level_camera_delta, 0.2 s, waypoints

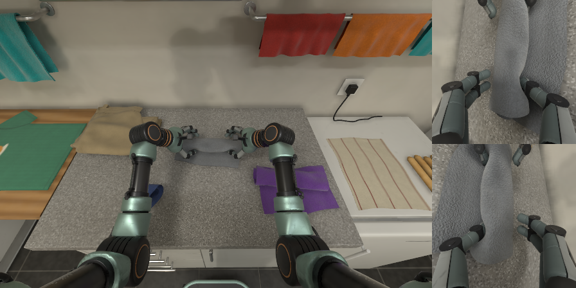R 56 592 495, -56 69 46, 0 -56 83, 46, tips 0 -33 145, 12 31 148, -12 31 147. L -89 591 494, 50 72 48, 0 55 -83, 49, tips 0 35 146, 12 -31 147, -12 -31 148. Base. Head 0 50. Camera 778, 0 77 64, 100 0 0

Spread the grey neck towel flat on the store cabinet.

R500500492494500500520t500488500i500508499m500508499 L500499492494500500514t500506499i500492499m500493499 B500500500 E500499
